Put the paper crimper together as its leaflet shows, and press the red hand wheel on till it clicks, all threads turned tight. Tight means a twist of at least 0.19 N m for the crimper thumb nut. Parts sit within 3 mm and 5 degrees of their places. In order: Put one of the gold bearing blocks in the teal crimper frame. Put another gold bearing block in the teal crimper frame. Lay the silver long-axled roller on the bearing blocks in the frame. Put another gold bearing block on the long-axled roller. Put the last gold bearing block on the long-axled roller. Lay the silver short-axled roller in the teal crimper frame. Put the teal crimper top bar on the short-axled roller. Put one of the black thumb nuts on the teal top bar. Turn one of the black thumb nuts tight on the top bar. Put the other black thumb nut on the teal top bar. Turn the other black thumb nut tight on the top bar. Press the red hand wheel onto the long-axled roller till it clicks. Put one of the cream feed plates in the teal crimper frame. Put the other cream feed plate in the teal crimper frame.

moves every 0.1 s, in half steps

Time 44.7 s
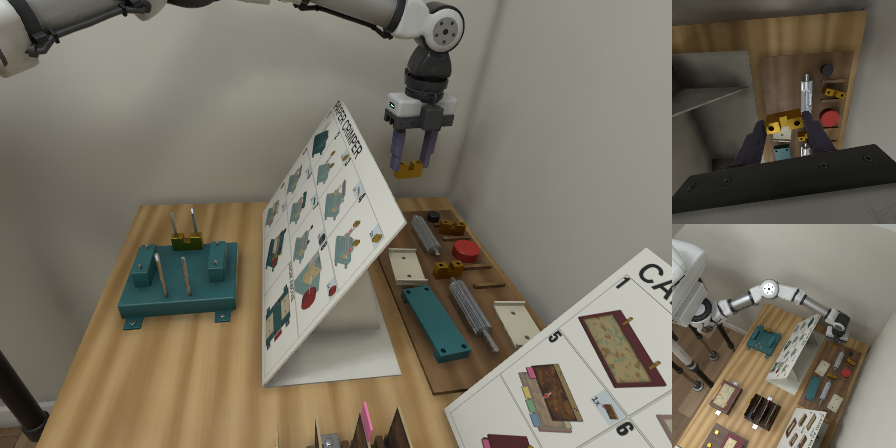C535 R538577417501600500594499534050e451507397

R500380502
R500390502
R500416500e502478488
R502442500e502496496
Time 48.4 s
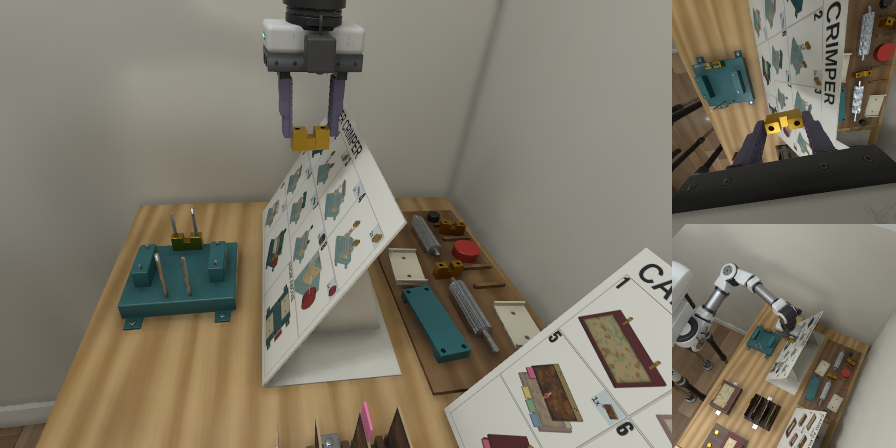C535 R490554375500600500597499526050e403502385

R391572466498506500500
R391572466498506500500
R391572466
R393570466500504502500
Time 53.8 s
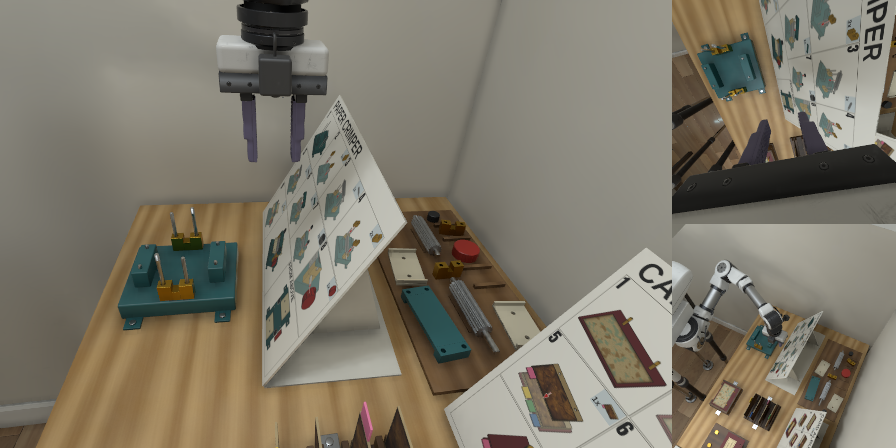C535 R486554362500600500598500518040e399501385

R628476504
R630486504
R632498504
R632504504
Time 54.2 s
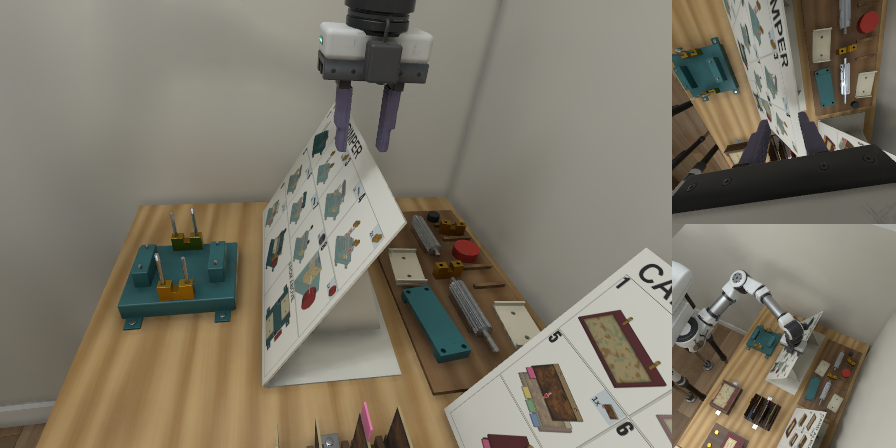C535 R512550363499600500598501518040e425499382

R632510504
R632512504
R628514504
R618516506502500500500
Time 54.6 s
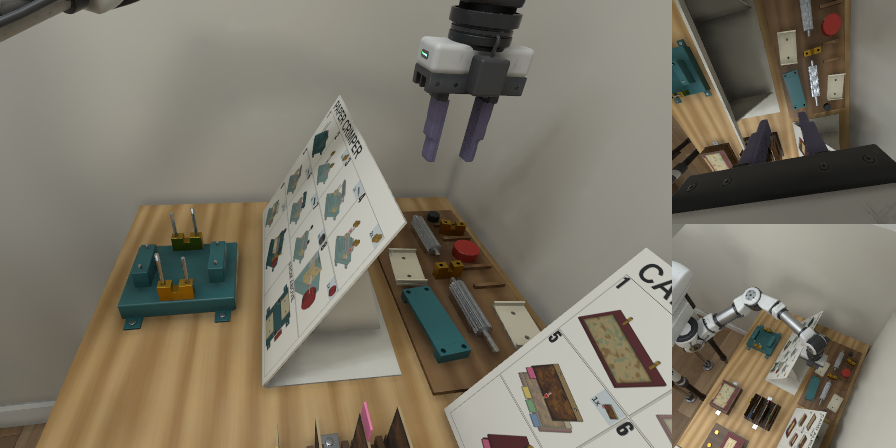C535 R539551363500600499598501518040e450503373

R590514506
R562510503
R532506505
hold
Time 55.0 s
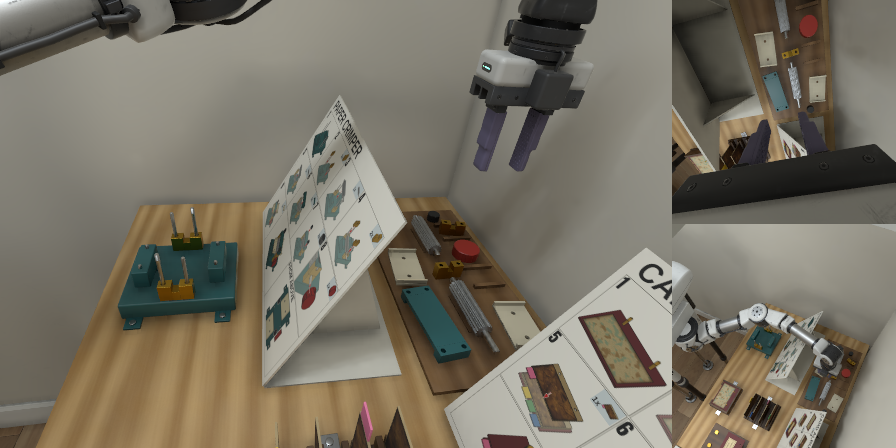C535 R553553364499600500598501518040e464507363

hold
hold
hold
hold
R500502500
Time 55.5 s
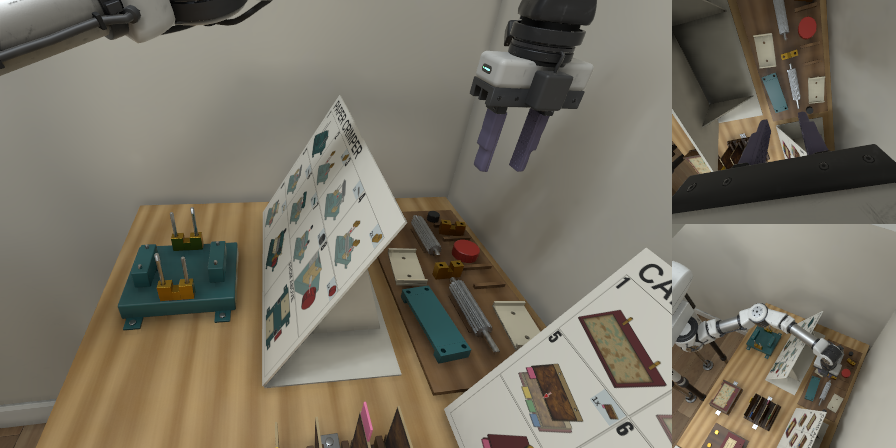C535 R553553364500600500598500518040e464507363

R502512496498502500500
R508532490498504502500e508508494
R514556484496504504500e516510486
R516576480496504504500e520512484
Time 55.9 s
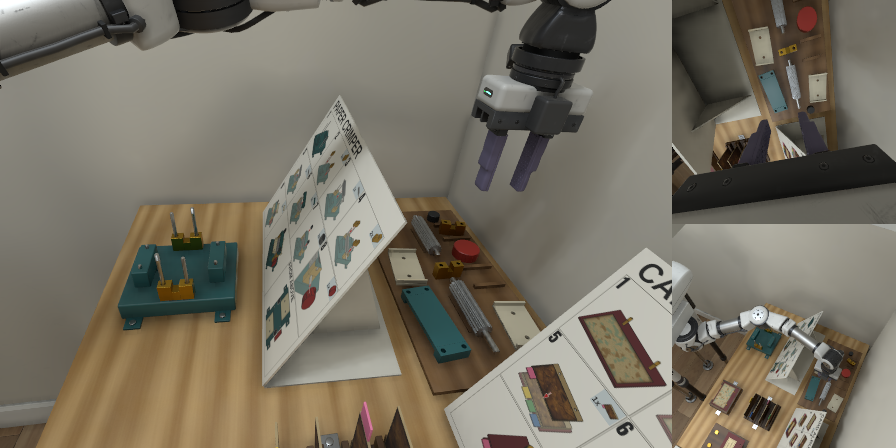C535 R555561362498600498599502516040e466508362

R516590482496502504500e522514482
R516600484496502504500e522516478
R514606488496500502500e528516477
R512606496e526516476
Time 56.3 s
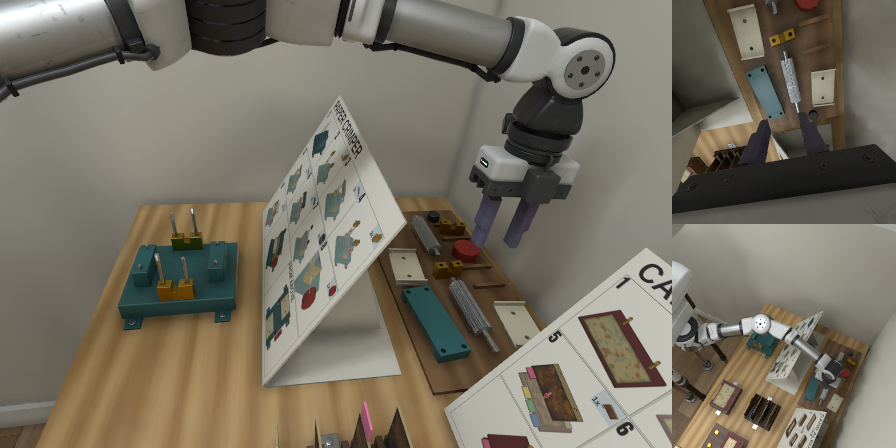C535 R559582359496600495599505515040e471512358

R512598504e524516474
R510586512502498496500e524512476
R510574518504496496500e518510476
R508558522506496496500e516508478
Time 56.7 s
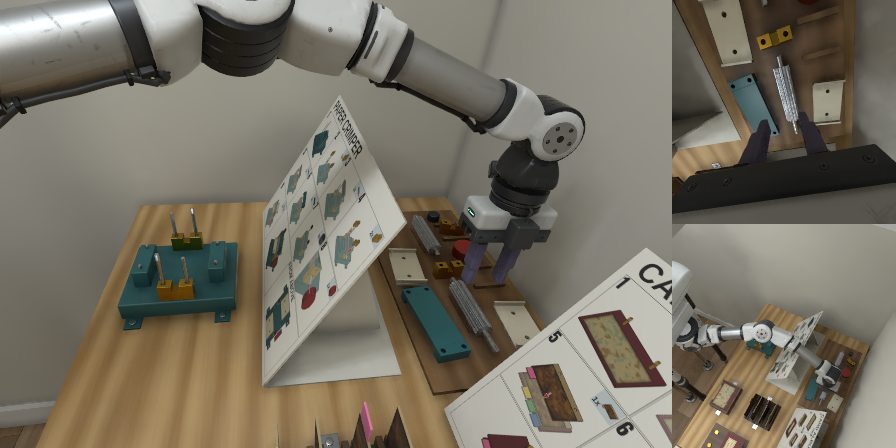C535 R561599362498600497599503517040e476515353

R508544520506498496500e510506482
R506528516504498496500e506502488
R502516510504500496500
R502504504502500498500
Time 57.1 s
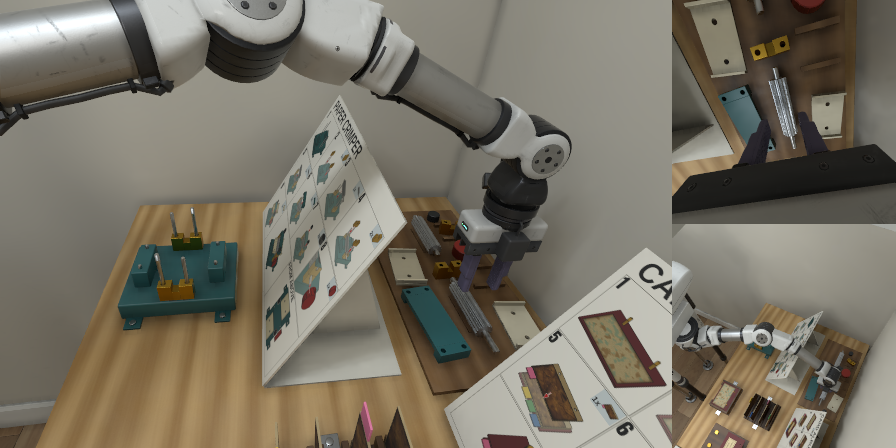C535 R562604365500600500598500517040e478516350

R500500502
hold
hold
R500518500
R500538500e500532508
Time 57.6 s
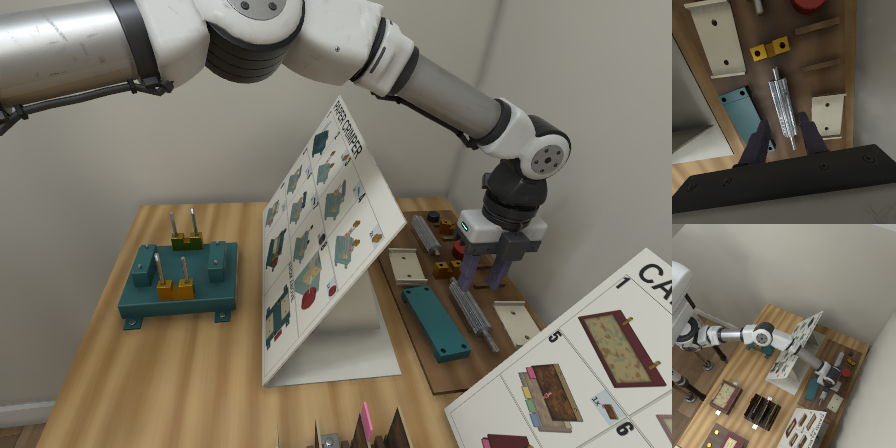C535 R562605365500600500598500518040e478517350

R500554498e502546510
R500552500e500548512
R500542498e498538508
R500528500e500526504
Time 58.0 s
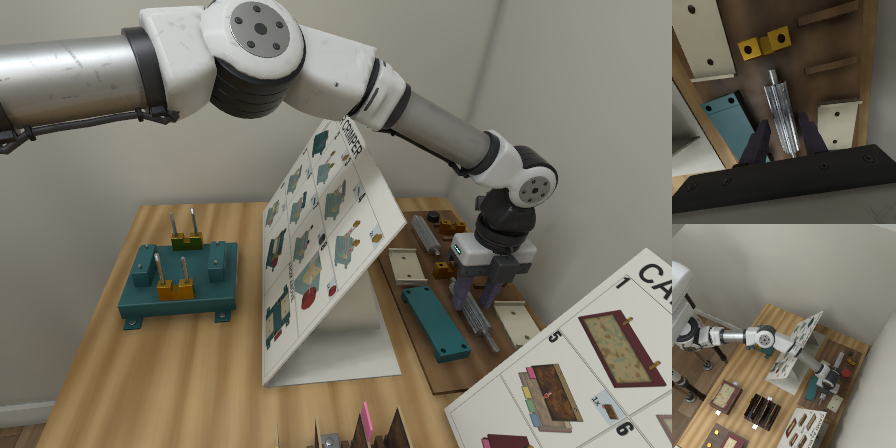C535 R562615365500600500598500518040e478526352

R500514500e500516504
R500504500e500502500
hold
R500500500500502500475
